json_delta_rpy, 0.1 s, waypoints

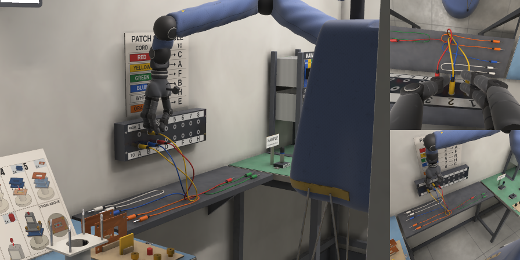R 799 -13 1090, 4 1 -100, -3 100 1, 23, tips 0 -23 177, 15 22 178, -15 22 178. Base. Camera -636 1636 1481, 60 -78 -18, -79 -61 0

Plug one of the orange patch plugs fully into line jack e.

{"arm": {"position": {"x": -30.9, "y": 17.1, "z": 11.6}, "rotation": {"roll": 0.9, "pitch": -5.8, "yaw": 5.0}, "grip": 0.14, "thumb": {"thumb_x": 0.0, "thumb_y": 0.6, "thumb_z": 0.1}, "index": {"index_x": 0.0, "index_y": -0.2, "index_z": 0.0}, "middle": {"middle_x": 0.0, "middle_y": -0.4, "middle_z": 0.0}}, "base": {"forward": -0.1, "left": 0.7, "turn_left": 0.0}}
